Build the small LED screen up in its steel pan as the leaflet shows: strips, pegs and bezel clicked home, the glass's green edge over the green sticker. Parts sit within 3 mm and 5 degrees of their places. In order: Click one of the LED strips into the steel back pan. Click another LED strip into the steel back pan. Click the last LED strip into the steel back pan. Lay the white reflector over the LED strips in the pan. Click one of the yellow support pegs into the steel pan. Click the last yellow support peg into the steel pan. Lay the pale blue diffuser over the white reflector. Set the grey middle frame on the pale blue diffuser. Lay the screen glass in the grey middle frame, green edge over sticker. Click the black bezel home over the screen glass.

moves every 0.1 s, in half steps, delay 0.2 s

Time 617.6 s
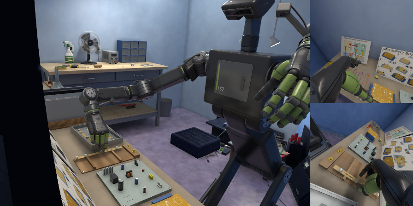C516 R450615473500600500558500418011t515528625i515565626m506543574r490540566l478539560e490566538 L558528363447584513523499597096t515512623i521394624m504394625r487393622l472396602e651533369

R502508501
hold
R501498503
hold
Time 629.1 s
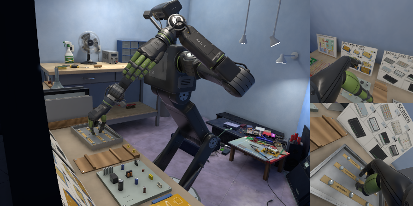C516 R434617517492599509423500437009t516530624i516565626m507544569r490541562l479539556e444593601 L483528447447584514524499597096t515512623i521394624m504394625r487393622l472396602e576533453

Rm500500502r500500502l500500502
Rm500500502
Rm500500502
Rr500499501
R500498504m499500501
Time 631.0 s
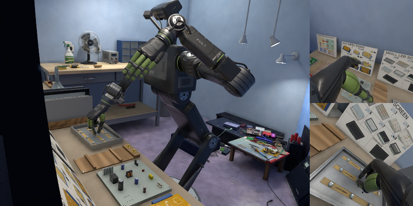C516 R434617516499600500423500437000t515538624i516556625m506543574r491540566l479539560e444594605 L483528447447584514524499597096t515512623i521394624m504394625r487393622l472396602e576533453

R503506503t500504498i500496498m500500498r500501498l500500498
R502514505m501500497r500500497
R500520504t501506498i501494498l500500497
R500524504m500500497r500500497
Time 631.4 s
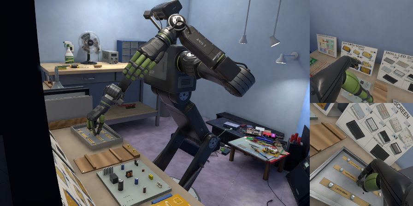C516 R434618516499600500423499437000t515539624i516553625m506543573r491540566l479539559e444594605 L483528448447584514524499597096t515512623i521394624m504394625r487393622l472396602e576533453

R500528504i501495499m500500497r500500497l501501498
Rm500500497l501501498
Rt502506499m500500497r499501498l500501498
hold
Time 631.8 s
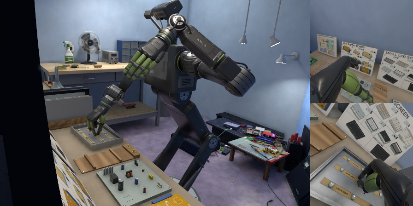C516 R434619516499600499423498436000t514538624i516553625m506543569r491540562l479540556e444594605 L484528448447584514524499597096t515512623i521394624m504394625r487393622l472396602e576533453

hold
R500508506t501503499i500497499
R498486506503498499500t500500499i500501500m500500501r501499501l501500500
R495448507500496500500t500497500i500502500
R493408512496494505500t499494501i499506500l500500501
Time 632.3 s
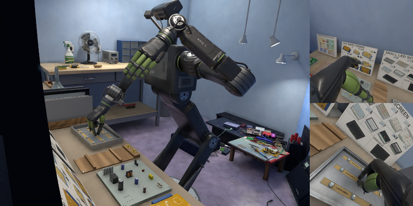C516 R434619516499600499423499437000t514539624i516554626m506544567r490541560l478541554e444594605 L484528448447584514524499597096t515512623i521394624m504394625r487393622l472396602e576533453

R485400522493484512500t500482501i499518500m500500502r500500502l500500502
R475410529491474518500t501480501i499522500m500499504e451468530
R468418532488470519500t501484500r499500502
R465420533488470519500m500499503r499500502l500500502
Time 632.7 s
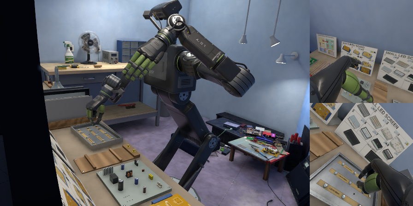C516 R431603518495600497427494432005t514532624i516560625m506544568r491540561l479541555e439591605 L483528447447584514524499597096t515512623i521394624m504394625r487393622l472396602e576533453

R467420534488470519500m500501503
R467420534488470519500r500500502
R467422534488472519500r500500502l500499501
R467420534487470521500
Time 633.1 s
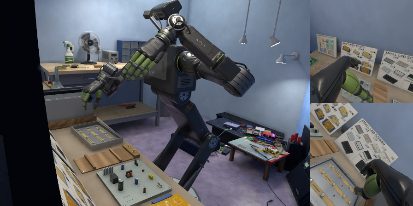C516 R424586524483597486446478419028t515517624i515577625m506543572r490540564l478541558e429583615 L483528448447584514524499597096t515512623i521394624m504394625r487393622l472396602e576533453

R467420534487470521500
R468426532488472519500l501499501
R480454522491482511500
R494484509
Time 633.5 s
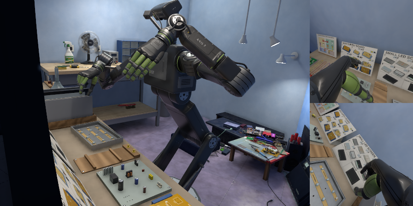C516 R417571530474593474467466412030t515516624i515577625m506544574r490540566l478540559e423575628 L483528447447584514524499597096t515512623i521394624m504394625r487393622l472396602e576533453

hold
hold
R501498503
hold
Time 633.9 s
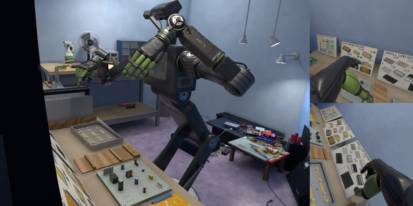C516 R413563532471589466479459411030t515516624i515578625m506544574r490540566l479539560e422571633 L483528448447584514524499597096t515512623i521394624m504394625r487393622l472396602e576533453

R500498504t500499500i500502500m500500501
Rt500493501i501509501m499501512
Rt500483501i504517501m498514535
Rt500476500i505523499m499537547
Rt501479498i506516499m501557537
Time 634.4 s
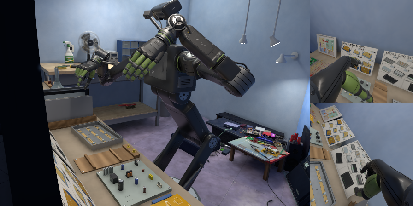C516 R413563533471590466478459411033t515514624i515581626m506543577r490540566l479539560e422571633 L483528448447584514524499597096t515512623i521394624m504394625r487393622l472396602e576533453

Ri505511498m502547516
Rm501528502
hold
Rm500504499
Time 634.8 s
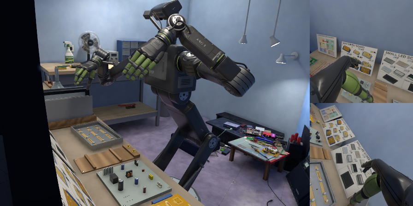C516 R413563533471590466478460411096t515489623i522604625m506596627r490540566l479539560e422571633 L483528447447584514524499597096t515512623i521394624m504394625r487393622l472396602e576533453

R490502509504492500500t500511501i500489501m500489499
R474506522512480496500i500488501
R459506533515470495500t499514501i500487501m500488500
R455504536515466495500t499512500i500489500m500488500
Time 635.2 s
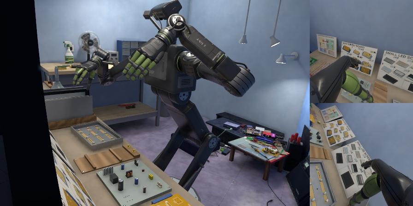C516 R412563533472590467480461410096t516491624i524603625m506603625r490540566l479539560e421570634 L483528447447584514524499597096t515512623i521394624m504394625r487393622l472396602e576533453

R455504536515466495500t500512500i500489500m500488500
R458506535516466493500t500512500i500490500m500488500
R459508533516468493500t500511500i500489500m500488500
R459506533517466496500t500510500i500488500m500488500
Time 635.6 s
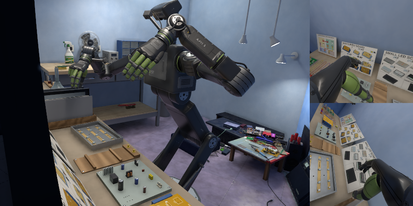C516 R403565540482594473501472404063t515508625i523586626m506586625r490540566l479539560e419562641 L483528448447584514524499597096t515512623i521394624m504394625r487393622l472396602e576533453

R459506533517466496500t500509500i500488500m500488500
R459506533517466496500t500509500i500487500m500488500
R459508533517466496500t500510500m500490500
R459508533517466496500t500510500i500493500m500495500
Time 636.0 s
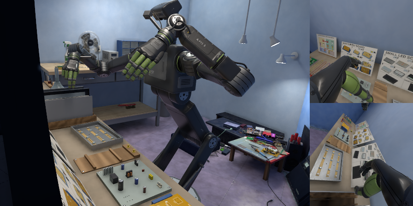C516 R394567547492598481524484404036t515520625i524572626m506571625r490540566l479539560e416558639 L483528448447584514524499597096t515512623i521394624m504394625r487393622l472396602e576533453

R459506533517468494500t500505500m500497500
R460506534517468496500m501500500
R471504525514474497500t501504499i500497499m500497499r500500499l500500499
R487502512t500502500i500499500m500499500r500501500l500500501
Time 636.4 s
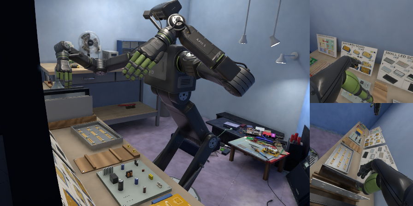C516 R385569554499600492547493412016t515531625i524561626m506562625r490540566l479539560e412553631 L483528448447584514524499597096t515512623i521394624m504394625r487393622l472396602e576533453

Rl500500501
Ri500501500l500500501
hold
R501516503505500504500
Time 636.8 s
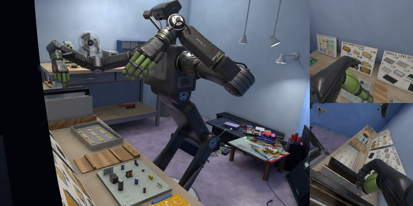C516 R381570557501600498557498418012t515533625i524560626m506560625r490540566l479539560e410550626 L483528448447584514524499597096t515512623i521394624m504394625r487393622l472396602e576532453

R502546501513500510500l500500499
R502564501514500512500
R503564499
R502552501r500499500
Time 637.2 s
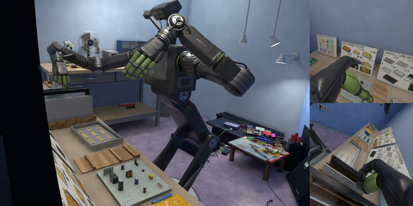C516 R381575558498600503557504418013t515533625i524560625m506560625r490541566l479539560e411551626 L483528448447584514524499597096t515512623i521394624m504394625r487393622l472396602e576532453

R502538501500500500500
R499522502
R500508500
R502500501
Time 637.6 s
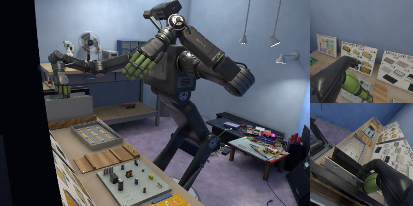C516 R381587558495600507557508418013t515533625i524560625m506560625r490540566l478539559e413556627 L483528448447584514524499597096t515512623i521394624m504394625r487393622l472396602e576533453

hold
hold
R501498503t500506500i500495500m500495500
hold
Rt500506500i500495500m500495500
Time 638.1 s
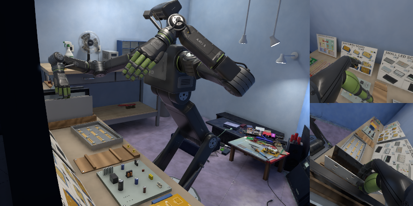C516 R381588557495600507557508418013t515533625i524560625m506560625r490540566l478539559e413556627 L483528448447584514524499597096t515512623i521394624m504394625r487393622l472396602e576532453

Rt500506500i500494500m500495500
Ri500495500m500495500
Rt501510496i499496498m500496498r500500499
Rt502520491i498493496m499493495r500500497l501500498
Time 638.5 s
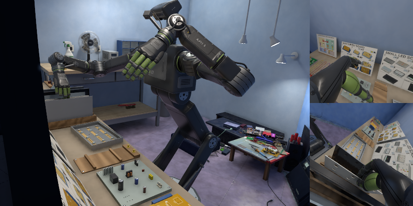C516 R381588557495600507557508418001t515539625i524555626m506555626r490540566l478539559e413556627 L483528448447584514524499597096t515512623i521394624m504394625r487393622l472396602e576532453

Rt503527487i497489494m499490493
Rr500500497l501501497
R501490503498500499500t503524489i497488495m499489494r500500497
R501476503494500498500r500500497l501500498
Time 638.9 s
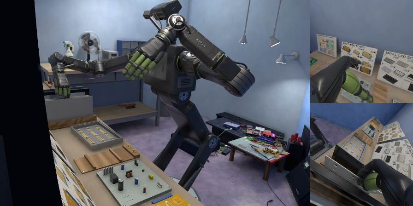C516 R381588558495600507557508418000t515542624i524554625m506554625r490540564l479539558e413556627 L483528448447584514524499597096t515512623i521394624m504394625r487393622l472396602e576533453

R500456504491500494500r500500497l500500498
R500438504490500494500
R500424504493500495500r500501497l500500498
R501408503
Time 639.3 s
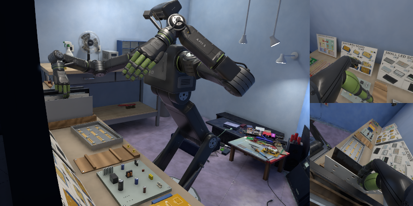C516 R381584558497600503557504418000t515542624i523554625m506554625r490540561l479540555e412555627 L483528448447584514524499597096t515512623i521394624m504394625r487393622l472396602e576533453

R502400501r500501498l500501498
R502396501e484438487
R504396502e486430492
R503398503500502500500r500501499l500501499e489424495
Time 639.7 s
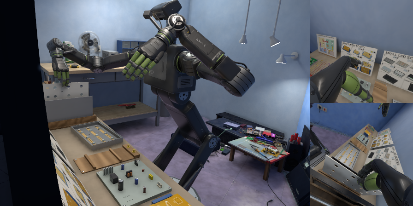C516 R381565558499600500557500418000t515542624i523554625m506554625r490541558l479540553e410548625 L483528448447584514524499597096t515512623i521394624m504394625r487393622l472396602e576532453

R506410502501510498500e494438498
R506430502501522498500
R508456501503532499500r499501499
R508482501503536499500
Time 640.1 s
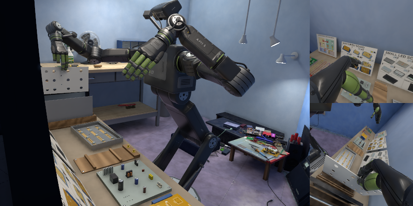C516 R382544558500600500555500416000t515542624i523554625m506554625r490541557l478541551e407533624 L483528448447584514524499597096t515512623i521394624m504394625r487393622l472396602e576532453

R508496501503536499500
R508502501503534499500
R510502502502534501500
R510502502504536502500
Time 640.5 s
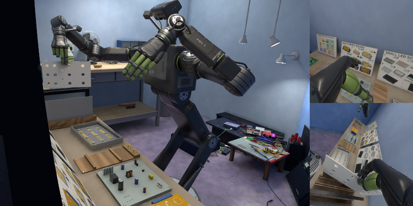C516 R383538557501600502535501406000t515542624i523554625m506554625r490542556l478542551e408531628 L483528448447584514524499597096t515512623i521394624m504394625r487393622l472396602e577532454

R511500500503536499500
R509500499503534499500
R506500500503526499500
R504500502
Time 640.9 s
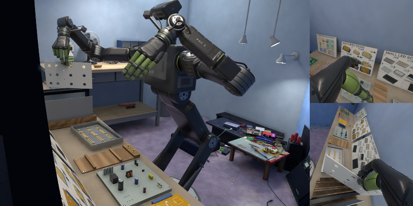C516 R385539557502600504506504400000t515542624i523554625m506554625r490542556l478542551e409532633 L483528448447584514524499597096t515512623i521394624m504394625r487393622l472396602e577532454

R503500503500504500500
R501498503
hold
B499503500
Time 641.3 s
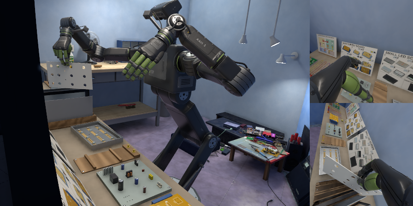C516 R386540557503600505494505400000t515542624i523554625m506554625r490542556l478542551e409533635 L483528448447584514524499597096t515512623i521394624m504394625r487393622l472396602e576532453

B495512500
B489524500
B483536500
B479546500
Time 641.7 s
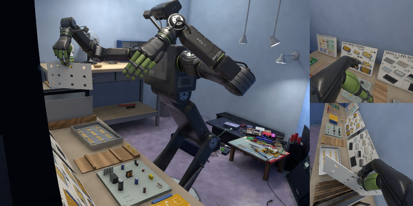C516 R386540557503600505494505400000t515542624i523554625m506554625r490542556l478542551e411533633 L484528447447584514524499597096t515512623i521394624m504394625r487393622l472396602e578532452

B476553500
B475556500
B475555500
B477551500
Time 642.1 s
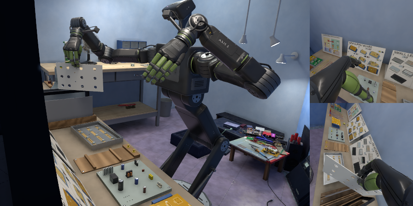C516 R405539546503600505494505400000t515542624i523554625m506554625r490542556l478542551e428532623 L503528436447584514524499597096t515512623i521394624m504394625r487393622l472396602e597532442

B480544500
B484535500
B489524500
B495511500
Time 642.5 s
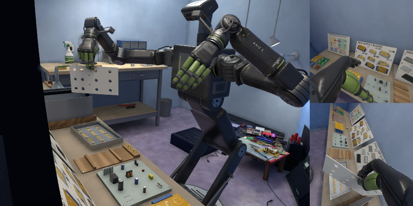C516 R427539533502600505494505400000t515542624i523554625m506554625r490542556l478542551e449533611 L524528423447584514524499597096t515512623i521394624m504394625r487393622l472396602e616532429

hold
hold
hold
hold
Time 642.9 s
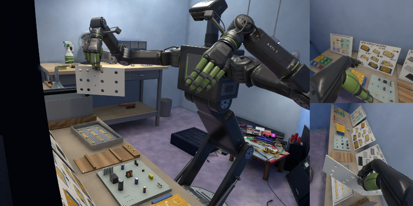C516 R433539529502600505494505400000t515542624i523554625m506554625r490542556l478542551e455533607 L531528420447583514524499597096t515512623i521394624m504394625r487393622l472396602e622533426

hold
hold
hold
hold
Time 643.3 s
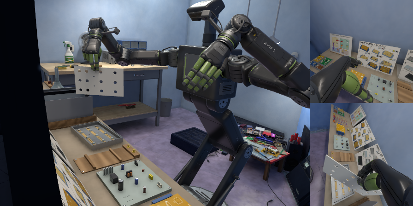C516 R431540530503600505494505400000t515542624i523554625m506554625r490542556l478542551e455533607 L529528420447584514524499597096t515512623i521394624m504394625r487393622l472396602e623532426

R501528498503512499500
R504556491505526498500
R507568488507532499500
R505568487507532499500t502523489i497487494r500501500
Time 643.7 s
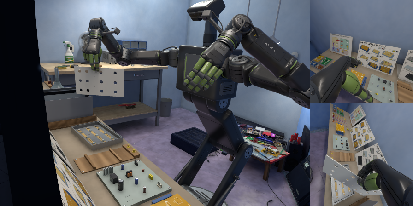C516 R432542530503600506491506401000t515542624i523554625m506554625r490542556l478542551e455533607 L529528420447584514524499597096t515512623i521394624m504394625r487393622l472396602e623532426

R505568487505530498500
R505568489505530498500
R505568489507532499500
R505568489507530499500
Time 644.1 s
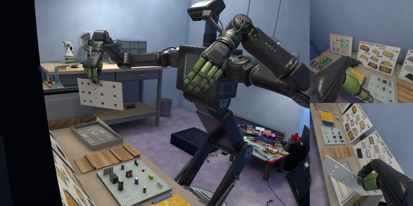C516 R433557527507599510468512406000t514542624i523554625m506554625r490543556l478542551e456539609 L529528420447584514524499597096t515512623i521394624m504394625r487393622l472396602e623532426

R505564489507530499500
R505562489505528498500
R504550491505522498500
R502538494504518500500
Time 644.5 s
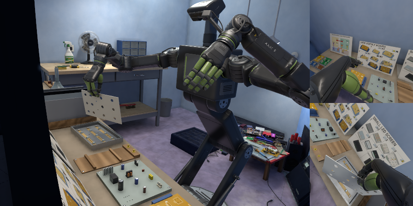C516 R434572524511598513447517417000t514542624i523553625m506554625r490543556l478542551e457545608 L529528420447584514524499597096t515512623i521394624m504394625r487393622l472396602e623532426

R503520499
hold
hold
hold
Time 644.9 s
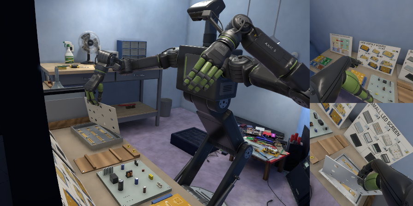C516 R434581522514598515437520425000t514542624i523553625m506554625r490543556l478542551e458548606 L529528420447584514524499597096t515512623i521394624m504394625r487393622l472396602e623532426

hold
R498518499502506496500
R498536499503512493500
R503532508506522491500e500504496
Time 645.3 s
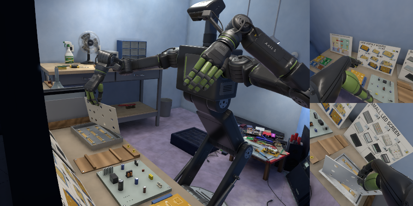C516 R434581522514598515437520425000t514542624i523553625m506554625r490543556l478542551e458548606 L529528420447584514524499597096t515512623i521394624m504394625r487393622l472396602e623532426

R508514516505526493500
R507508514504520495500
R503514508504510495500
R499516502
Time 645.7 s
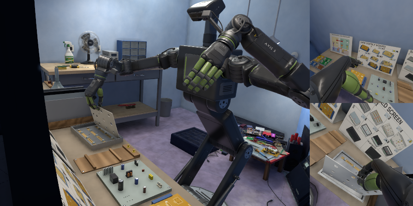C516 R435587524522596515427526437000t514542624i523553625m506554625r490543556l478542551e458549606 L529528420447584514524499597096t515512623i521394624m504394625r487393622l472396602e623532426

R500512500
hold
R501500503
hold
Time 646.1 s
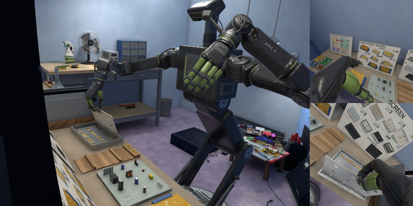C516 R435590524524596516426529439000t514542624i523553625m506554625r490543556l478542551e458550605 L529528420447584514524499597096t515512623i521394624m504394625r487393622l472396602e623532426

hold
Rt509489501i500499500m500499500l501500500
Rt509483502i500499500
Rt507475504i500501500m500501500
Rt506473502i500501500m500501500
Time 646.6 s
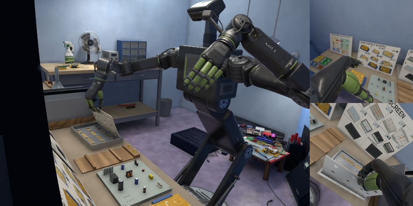C516 R435590524524596516426529439000t515541624i523553625m506553625r490543556l478542551e458550605 L529528420447584514524499597096t515512623i521394624m504394625r487393622l472396602e623532426

Rt506473499
Rt506474496
Rt506475494
Rt506480494
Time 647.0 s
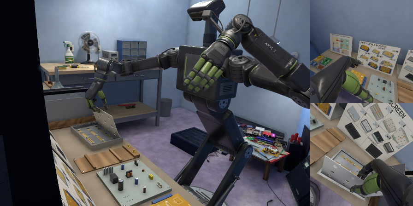C516 R435590524524596516426529439029t526509627i523554625m506554625r490543556l478542551e458550605 L529528420447584514524499597096t515512623i521394624m504394625r487393622l472396602e623532426

Rt506485495
Rt503487494
Rt505488494
Rt508492494
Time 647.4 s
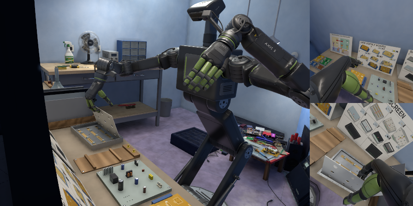C516 R435590524524596516426529439057t534482620i523554625m506554625r490543556l478542551e458550605 L529528420447584514524499597096t515512623i521394624m504394625r487393622l472396602e623532426

R500498500501500498500t506496497
R490500492506500496500t508497496
R481504484508498497500t507498497
R476510479505498498500t508498496
